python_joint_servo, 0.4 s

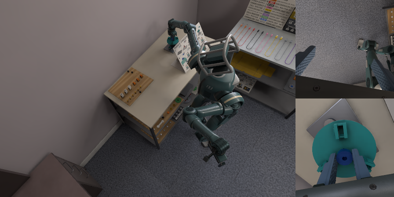R joints 48 111 -103 46 -39 67 96, 29 -803 111, 1 0 -100, -11 99 0, 29. L joints 104 -7 62 100 69 115 79, 314 475 378, 0 0 -100, 0 -100 0, 110. Torso joints 372. Base. Camera 610 650 1548, -5 -52 -85, -93 34 -15
right.servo_j([0.839, 1.929, -1.802, 0.805, -0.679, 1.162, 1.672])
right.gripper.move(0.029)
left.servo_j([1.819, -0.125, 1.088, 1.749, 1.204, 2.011, 1.373])
left.gripper.move(0.110)
torso.move(0.372)
base.move(0.000, 0.000, 0.000)

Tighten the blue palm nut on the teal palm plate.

right.servo_j([0.850, 1.930, -1.808, 0.805, -0.687, 1.161, 1.836])
right.gripper.move(0.044)
left.servo_j([1.818, -0.125, 1.089, 1.750, 1.205, 2.010, 1.373])
